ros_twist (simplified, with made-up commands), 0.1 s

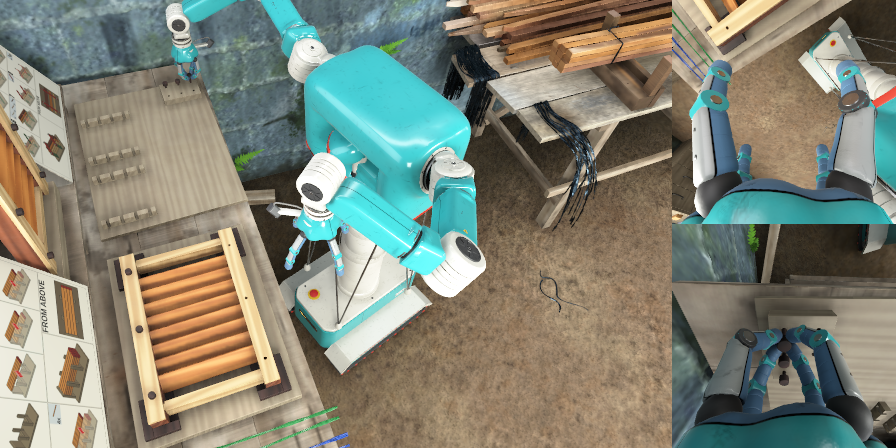R 219 -714 66, 0 -1 -100, 88 48 -1, 10, tips 0 -12 123, 12 0 123, 0 12 123, -12 0 123. L 415 236 343, 0 0 -100, 0 -100 0, 126, tips 0 73 123, 73 0 123, 0 -73 123, -73 0 123. Base. Camera 805 692 1253, -41 -42 -81, -78 63 6

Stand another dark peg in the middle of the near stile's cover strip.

right_twist: {linear: {x: 0.011, y: 0.028, z: 0.217}, angular: {x: 0.00, y: 0.00, z: 0.00}}
right_gripper: {position: 0.000}
right_thumb: {thumb_x: 0.000, thumb_y: 0.000, thumb_z: 0.000}
right_index: {index_x: 0.000, index_y: 0.000, index_z: 0.000}
right_middle: {middle_x: 0.000, middle_y: 0.000, middle_z: 0.000}
right_ring: {ring_x: 0.000, ring_y: 0.000, ring_z: 0.000}
left_twist: {linear: {x: 0.000, y: 0.000, z: 0.000}, angular: {x: 0.00, y: 0.00, z: 0.00}}
left_gripper: {position: 0.126}
left_thumb: {thumb_x: 0.000, thumb_y: 0.000, thumb_z: 0.000}
left_index: {index_x: 0.000, index_y: 0.000, index_z: 0.000}
left_middle: {middle_x: 0.000, middle_y: 0.000, middle_z: 0.000}
left_ring: {ring_x: 0.000, ring_y: 0.000, ring_z: 0.000}
cmd_vel: {linear: {x: 0.000, y: 0.000}, angular: {z: 0.00}}
